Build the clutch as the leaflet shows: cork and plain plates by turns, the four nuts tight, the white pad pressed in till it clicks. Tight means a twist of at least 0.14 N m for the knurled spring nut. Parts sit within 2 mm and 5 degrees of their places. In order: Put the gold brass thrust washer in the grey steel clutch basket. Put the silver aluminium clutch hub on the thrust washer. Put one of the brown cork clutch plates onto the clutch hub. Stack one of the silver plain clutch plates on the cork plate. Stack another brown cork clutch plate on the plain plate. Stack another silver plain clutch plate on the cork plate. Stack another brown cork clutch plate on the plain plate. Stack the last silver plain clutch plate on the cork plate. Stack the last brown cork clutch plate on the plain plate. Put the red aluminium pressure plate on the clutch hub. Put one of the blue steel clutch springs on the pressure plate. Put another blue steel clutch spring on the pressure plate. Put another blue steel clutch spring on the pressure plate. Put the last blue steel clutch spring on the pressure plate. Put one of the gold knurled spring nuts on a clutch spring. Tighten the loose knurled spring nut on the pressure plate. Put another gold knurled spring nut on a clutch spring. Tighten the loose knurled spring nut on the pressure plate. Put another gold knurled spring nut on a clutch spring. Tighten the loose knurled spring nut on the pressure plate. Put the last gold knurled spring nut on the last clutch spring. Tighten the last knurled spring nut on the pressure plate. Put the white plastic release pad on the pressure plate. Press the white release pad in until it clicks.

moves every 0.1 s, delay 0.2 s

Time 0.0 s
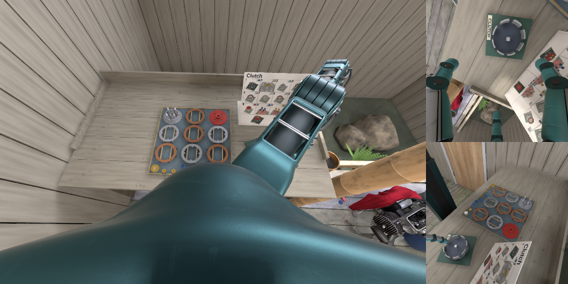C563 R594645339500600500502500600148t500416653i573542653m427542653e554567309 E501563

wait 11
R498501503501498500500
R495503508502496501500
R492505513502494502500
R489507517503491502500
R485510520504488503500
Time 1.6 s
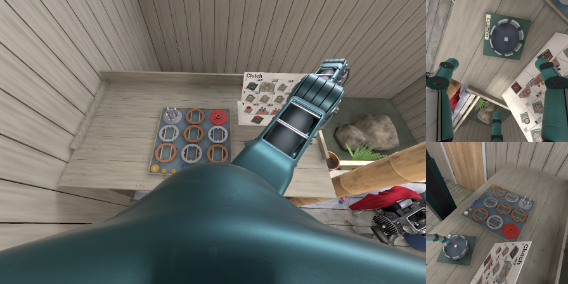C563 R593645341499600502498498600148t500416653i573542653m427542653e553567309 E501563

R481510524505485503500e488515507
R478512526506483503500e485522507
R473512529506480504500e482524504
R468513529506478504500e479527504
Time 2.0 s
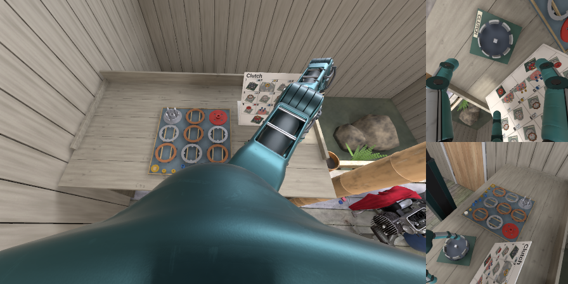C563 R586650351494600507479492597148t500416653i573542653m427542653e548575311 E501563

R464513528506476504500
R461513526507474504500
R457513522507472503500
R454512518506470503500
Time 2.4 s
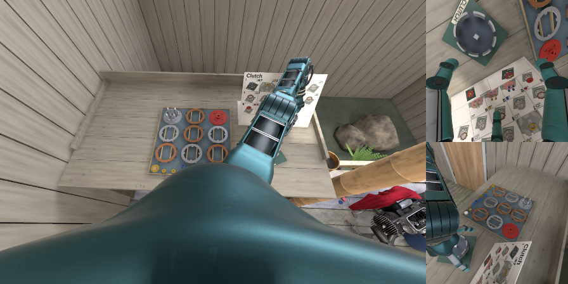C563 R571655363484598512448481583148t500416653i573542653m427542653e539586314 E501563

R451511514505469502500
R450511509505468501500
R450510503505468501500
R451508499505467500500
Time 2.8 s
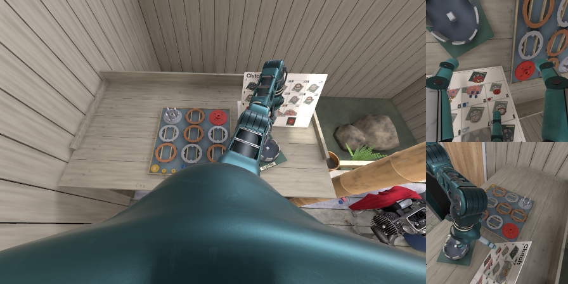C563 R550660370475596511417473550148t500416653i573542653m427542653e527601312 E501563

R452506494504467498500
R454505489504468497500
R458504485504468497500
R462502482503469496500
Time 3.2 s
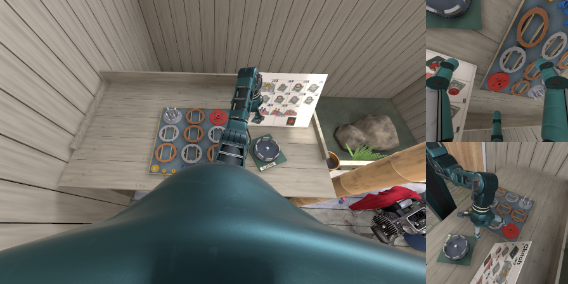C563 R529663369474596503404473502148t500416653i573542653m427542653e514616306 E501563

R466501480503471495500
R470500479503472495500
R474498478503474494500
R478497478503476494500
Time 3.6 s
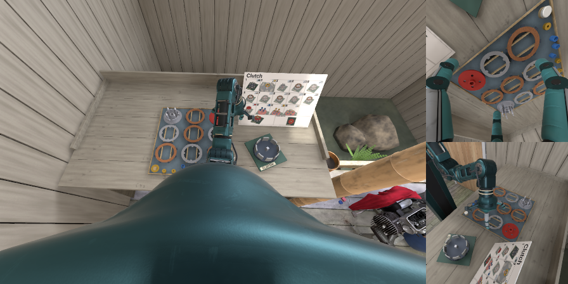C563 R513664360481598498411481458148t500416653i573542653m427542653e504627295 E501563

R481496479503479494500
R485496481502481495500
R488495483502484495500
R490495486502486495500
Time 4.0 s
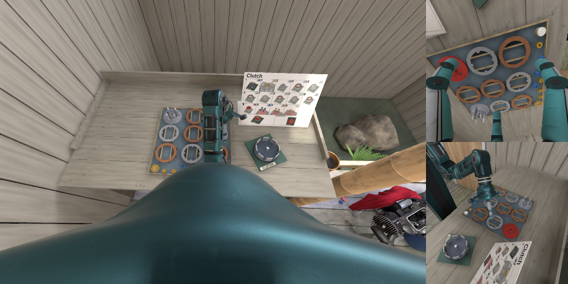C563 R504663351491600498430492429148t500416653i573542653m427542653e498635283 E501563

R493496488502489496500
R495497491501492497500
R496498493501494498500
hold
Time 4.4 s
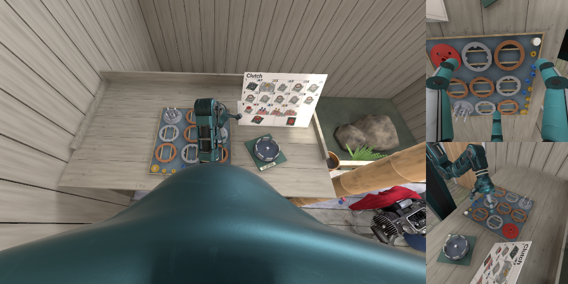C563 R501661345499600500445499417148t500416653i573542653m427542653e496638276 E501563

R500500499500499500500
hold
hold
B500500501
B499500510
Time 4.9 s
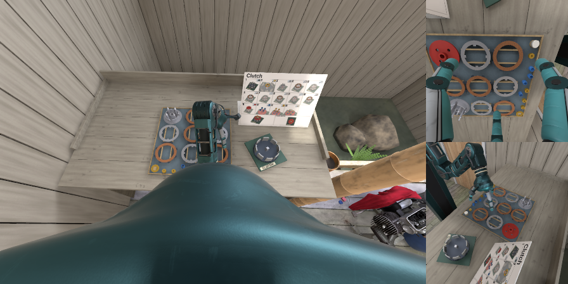C563 R500660344500600500449500414148t500416653i573542653m427542653e495639274 E501563

B498500524
R499500500 B496500540
B495500554
R498499499 B494500564
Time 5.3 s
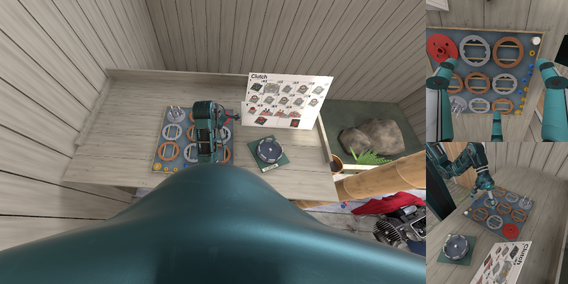C563 R500660344500600500448500414148t500416653i573542653m427542653e496639274 E501563

B494500569
B494500570
R500500500 B494500567
B494500561
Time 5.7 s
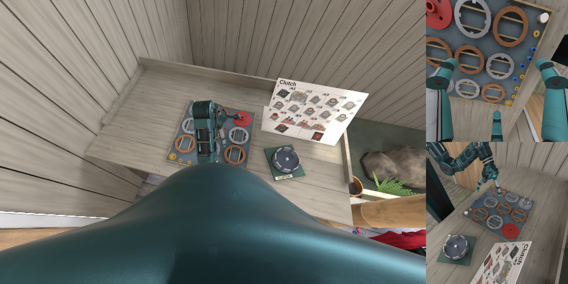C563 R500660344500600500448500414148t500416653i573542653m427542653e497639274 E501563

B495500551
R501500500 B496500537
B498500522
B502500511
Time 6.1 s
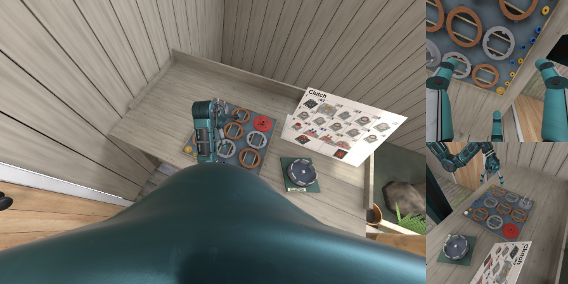C563 R500660344500600500448500414148t500416653i573542653m427542653e496639274 E501563

R502500501 B512500515
R501501501 B525501531
B537501548
B544502555
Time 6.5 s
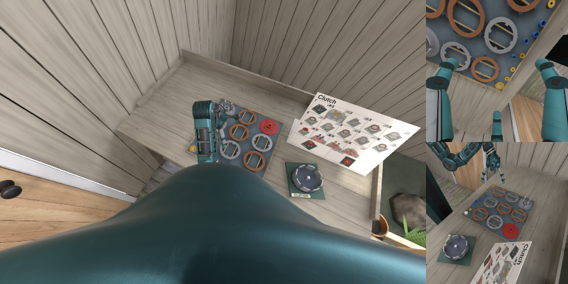C563 R500660345500600501448501414148t500416653i573542653m427542653e496639274 E501563

R498502505 B544502556
B537502548
B524501531
B510500512
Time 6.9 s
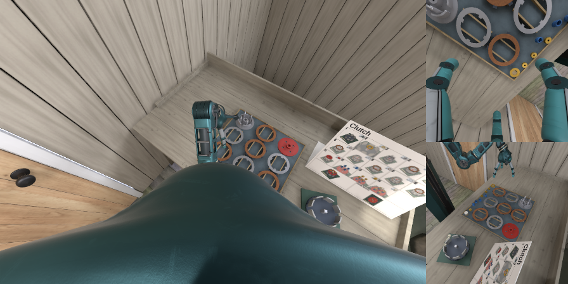C563 R500661343500600500448500414148t500416653i573542653m427542653e496639270 E501563

R502497493
hold
hold
hold
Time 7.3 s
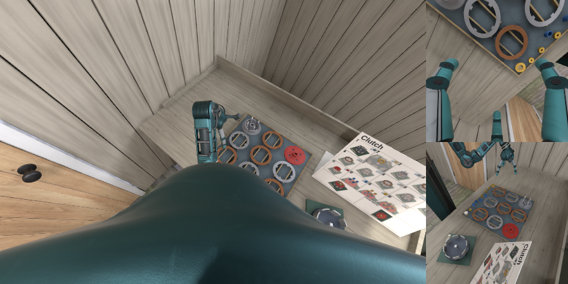C563 R500660344500600500448500414148t500416653i573542653m427542653e495639274 E501563

hold
hold
hold
hold
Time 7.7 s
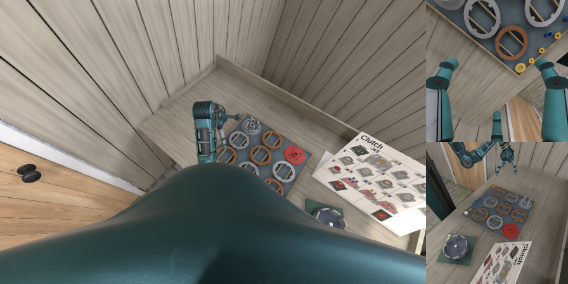C563 R500661344500600500448500414148t500416653i573542653m427542653e496639273 E501563

hold
R500501501
R500506501e500506500
R500514500e500514500
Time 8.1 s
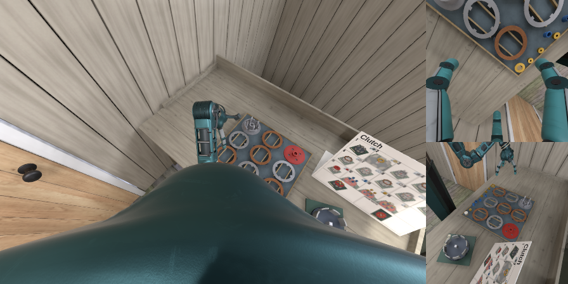C563 R500660344500600500448500414148t500416653i573542653m427542653e495639274 E501563

R500521499e500520499
R500525500e500522498
R500525500e500522498
R500520500e500521500
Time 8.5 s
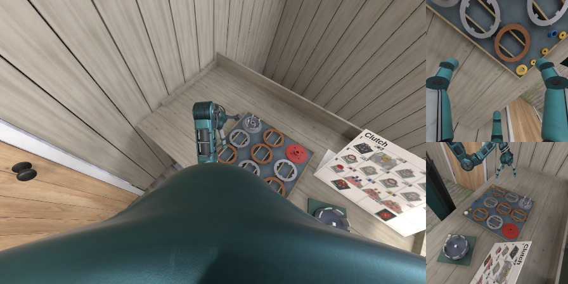C563 R500661344500600500448500414148t500416653i573542653m427542653e496638273 E501563

R500512500e500518503
hold
hold
R500500500
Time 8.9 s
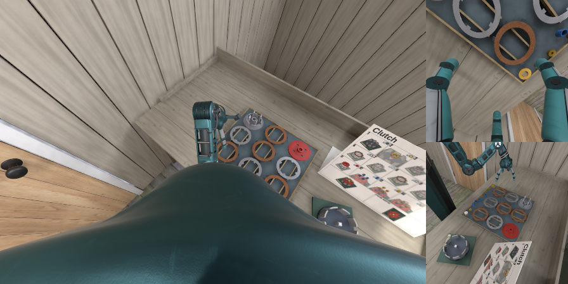C563 R500660344500600500448500414148t500416653i573542653m427542653e496638273 E501563

hold
hold
E495500
E476500
E444500
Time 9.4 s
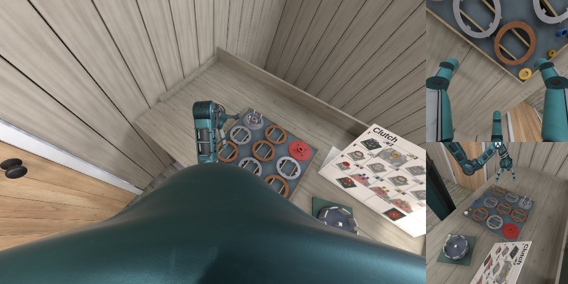C563 R500660344500600500448500414148t500416653i573542653m427542653e495639274 E501563

E410500
E383500
E368500
E367500
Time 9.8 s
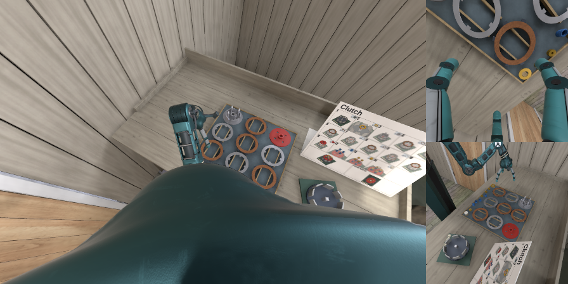C563 R472660341500600500472500404148t500416653i573542653m427542653e485639272 E486563

E382500
E411500
E447500
hold
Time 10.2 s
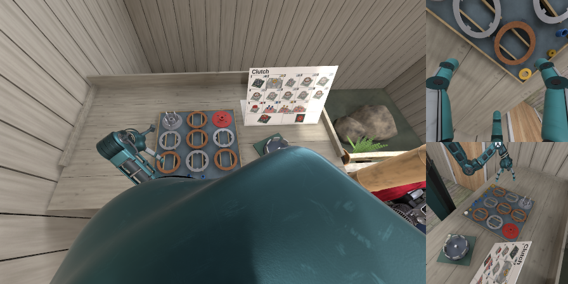C563 R418660311500600500526500403148t500416653i573542653m427542653e466639259 E455563

hold
hold
hold
hold
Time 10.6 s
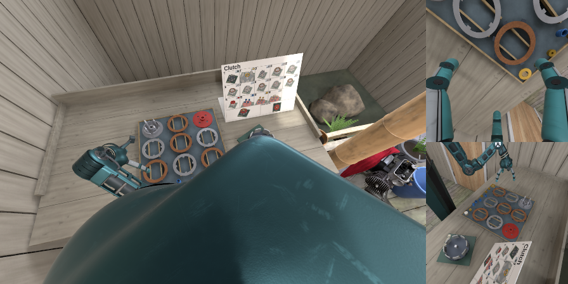C563 R409660300500600500538500408148t500416653i573542653m427542653e463639255 E447563

hold
R505504494500497500500t500503500i497498500m503498500
R510508487500493500500t500509500i492496500m508496500
R515513479500489500500t500512500i490494500m510494500
R520516473500486500500t500510500i491495500m509495500
R522519470500484500500t500507500i491495500m509495500
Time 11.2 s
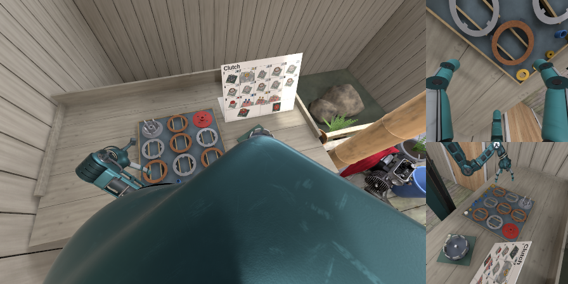C563 R411662297500600500543500410143t500420653i569540653m431540653e466640252 E447563

R522520470500483500500t500505500i491495500m509495500
R518523476500485500500t500505500i491495500m509495500
R513525483499487500500t500506500i491495500m509495500
R507523491499490500500t500507500i490495500m510494500
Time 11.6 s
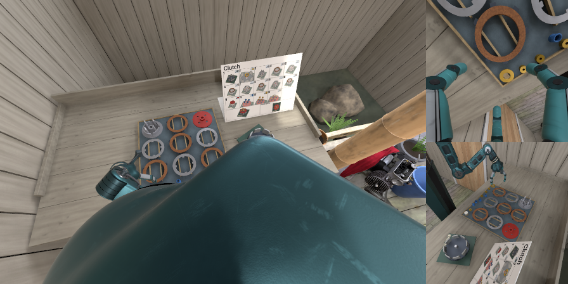C563 R419670285500600500562500422116t500432653i557533653m443533653e481644243 E447563

R503519497500493500500t500508500i490494500m510494500
R500511499t500508500i490494500m510494500
R500504500t500508500i490494495m510494495
Rt500508500i490494490m510494490
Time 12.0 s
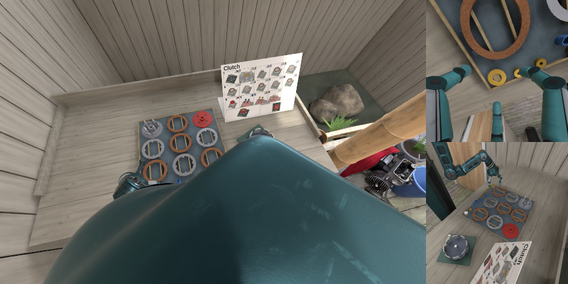C563 R423680280500600500574500433093t500440653i545526653m455526653e490644238 E447563

Rt500508500i490494486m510494486
Rt500511494i496498493m504498493
Rt500512490i497498494m503498494
Rt500511488
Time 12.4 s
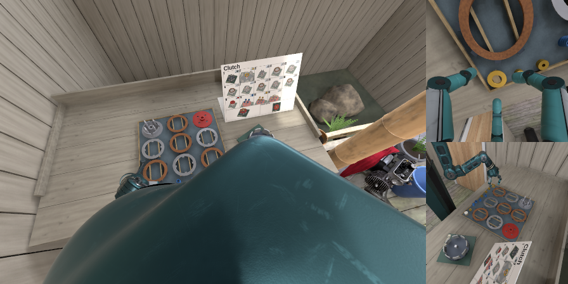C563 R423681280500600500574500433065t500451653i531518643m469518643e491644238 E447563

Rt500505494
Rt500503495
Rt500503497
Rt500502501i498499499m502499499
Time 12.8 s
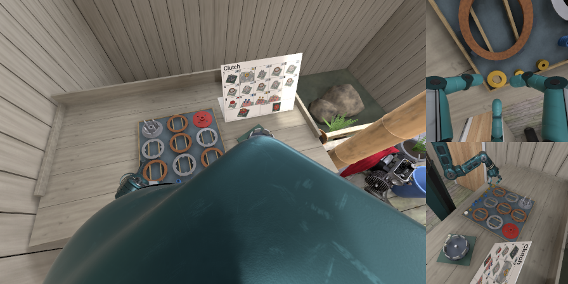C563 R423681280500600500574500433050t500465641i528516637m472516637e491644237 E447563

Rt500499502i501500500m499500500
R500505500t500501498
R500511500
R500514499
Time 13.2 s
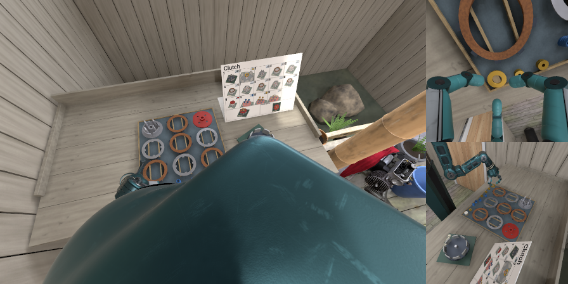C563 R423681280500600500574500433048t500466641i527516637m473516637e491644238 E447563

R500515500
R500514500
R501511500
R501507500
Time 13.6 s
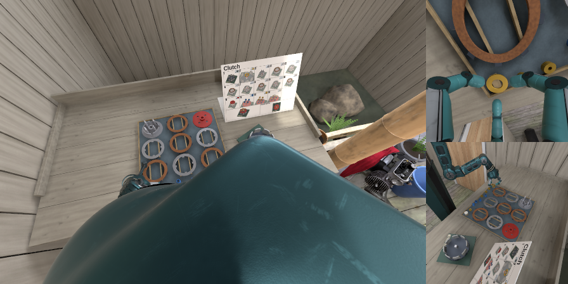C563 R423686280500600500574500433049t500468637i529517637m471516637e492644237 E447563

hold
R500501500
Rm500500501
Rt500501499i498499499m502499500
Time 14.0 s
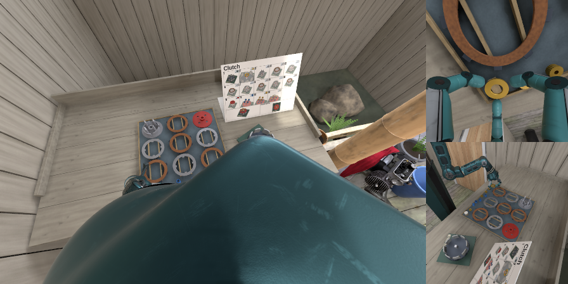C563 R423689280500600500574500433049t500468637i529517637m472516636e493644236 E447563

Rt500504499i495497499m505497500
hold
Rt500503500i496498500m504498500
Rt500505500i496498500m504498500
Rt500501500i500500501m500500501
Rt500502499i497499498m502499499
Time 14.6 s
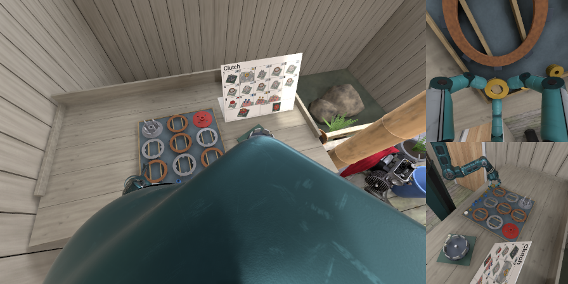C563 R423689280500600500574500433040t500471636i524514636m476514636e493644236 E447563

Rt500504498i495497497m505497497
R500500500t500504498
R500491500i495497498
R500479500500501500500
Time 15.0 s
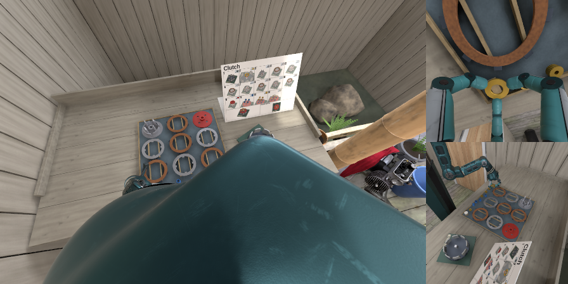C563 R423689280500600500574500433037t500473636i523513636m477513636e493644236 E447563

R502472502500504500500i496498498
R506470505500507500500
R515478514500510500500
R526488523499513500500
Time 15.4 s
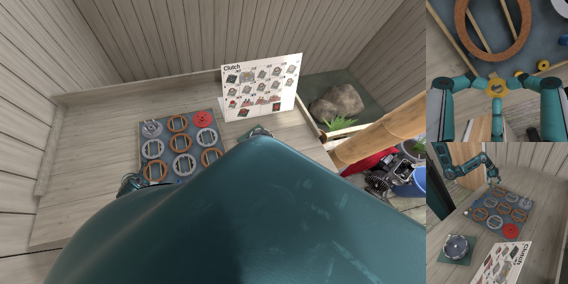C563 R424680281500600500572500430035t500474636i522513636m478513635e491644237 E447563

R535495529499515499500
R540498532500517499500
R541499532501518500500
R540499530501519499500
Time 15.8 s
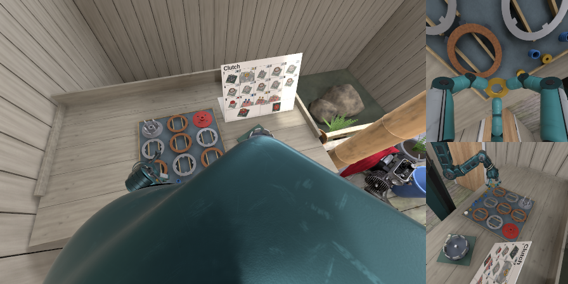C563 R436675291500600499556499417035t500474636i522513636m478513635e491644237 E447563

R540499528500519499500
R540499528500519499500
R540499527501519499500
R540499526501519499500
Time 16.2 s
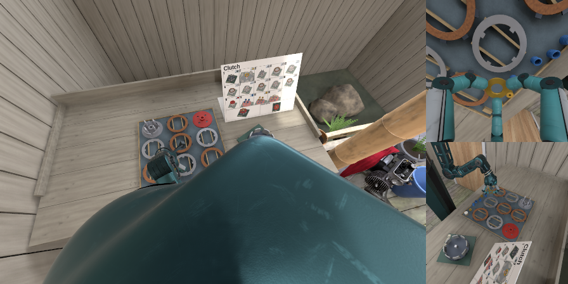C563 R454675304499600499530499405035t500474636i522513636m478513635e490644236 E447563

R542499526501519499500
R543499525500518499500
R545499525500518499500
R548499525501518499500
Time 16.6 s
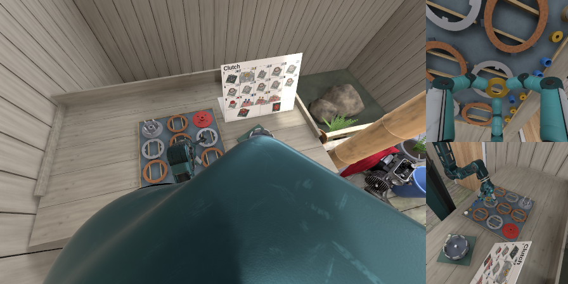C563 R472674315499600499502499400035t500474636i522513636m478513635e488644239 E447563

R550499525501517499500
R550499524500517499500
R550498522500516499500
R551498521500515499500
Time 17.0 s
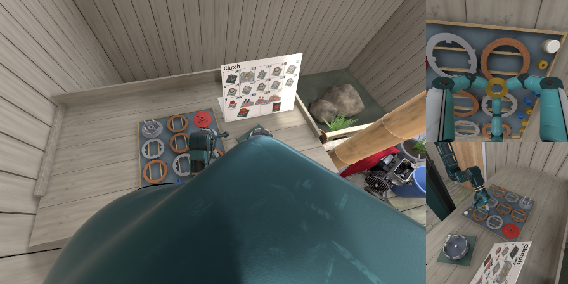C563 R493674326499600500476499403035t500474636i522513636m478513635e488644247 E447563

R552498519500514498500
R552498518501513498500
R552498516501513499500
R553498515500513499500
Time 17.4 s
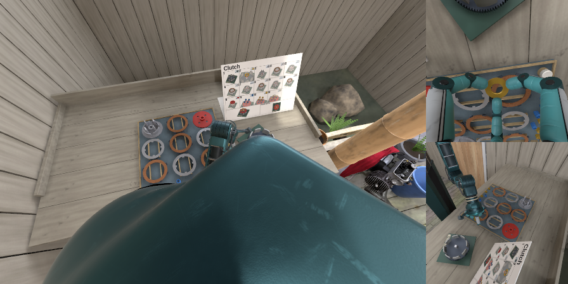C563 R515673334499600499455499411035t500474636i522513636m478513635e492642259 E447563

R553498513500513499500
R553498512500514499500
R552499510501515499500
R550499508501516499500
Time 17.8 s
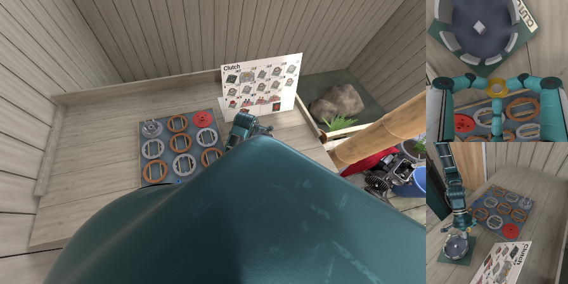C563 R538672340499600499438499421035t500474636i522513636m478513635e501638269 E447563

R541498506500513499500
R529498504500509499500
R515499502501505499500
R505500501
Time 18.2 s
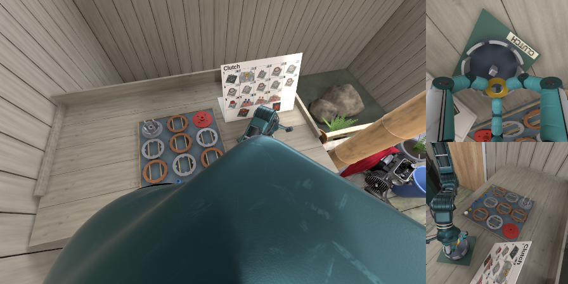C563 R558672343500600499423499436035t500474636i522513636m478513635e510632277 E447563

R500500500
hold
Rt500503498i495498497m504498499
R500505500499500499500
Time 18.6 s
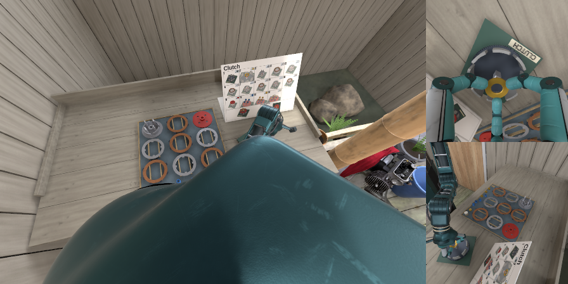C563 R560672344500600500421500438035t500474636i522513636m478513635e513630279 E447563

R499511500498500499500
R499514500497500499500
R500514500498500498500i496498498m503499499
R500513500
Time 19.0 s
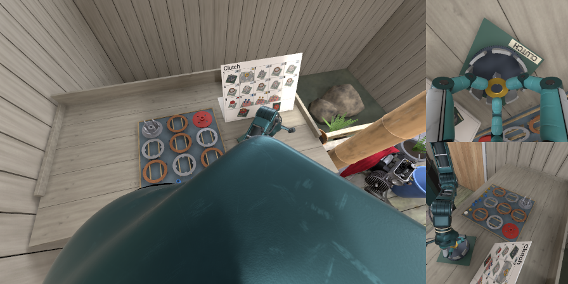C563 R560675344501600498421500438035t500474636i522513636m478513636e512631279 E447563

R499512500
R500507500
R500502500
hold
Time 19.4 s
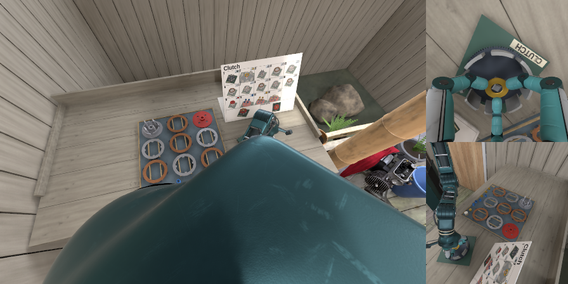C563 R560680344503600497421500438035t500474635i522513636m478513636e511631279 E447563

hold
Rt500501499i498499499m502499499
Rt500501500i499500500m501500500
Rt500499500i501500500m499500500
Rt500498500i502501500m498501500
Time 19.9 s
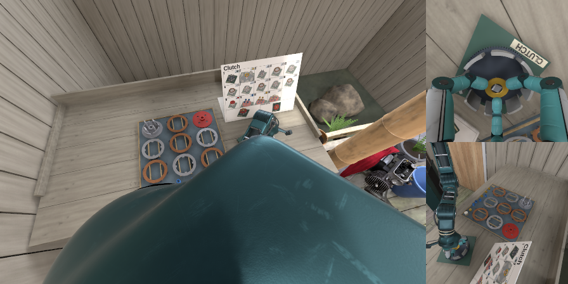C563 R560681344503600497421500438035t500474635i522513636m478513636e511631278 E447563

Rt500497500i503501500m498501500
Rt500495500i504502500m496503500
Rt500496501
hold
